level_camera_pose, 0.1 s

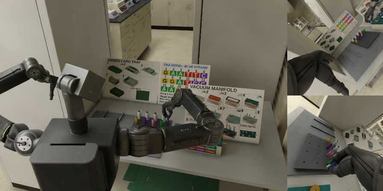R 99 831 1185, -1 100 1, -67 -1 74, 6, tips 12 30 104, 21 48 106, 5 49 105, -8 33 53, -17 31 49. L -446 606 1095, 0 100 0, -46 0 -89, 81, tips 13 10 103, 18 -89 104, 3 -90 105, -11 -90 102, -24 -88 86. Base. Camera 1780, -2 50 86, 100 4 0
R525708546499600501433499574006t500500500i500500500m500500500r500500500l500500500 L388652524500600500454500411081t500500500i500500500m500500500r500500500l500500500 B500500500

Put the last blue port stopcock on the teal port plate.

R540707542500600500434500575000t501511497i499494498m500496498l500501500
